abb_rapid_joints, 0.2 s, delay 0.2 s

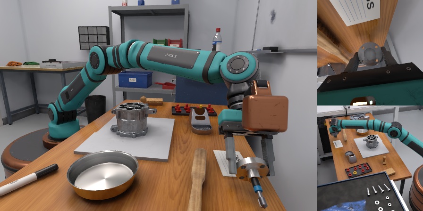R joints 31 51 44 -32 64 63, 967 -673 59, 5 -59 -80, 100 9 -1, 62. Camera 835 -1044 287, -15 95 -27, 99 16 1
MoveAbsJ [31.1,51.2,44.4,-32.2,64.4,62.7], vmax, fine, tool0;
g_MoveTo 61.5;

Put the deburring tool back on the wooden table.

MoveAbsJ [31.1,50.9,48.0,-33.8,60.4,64.2], vmax, fine, tool0;
g_MoveTo 51.7;
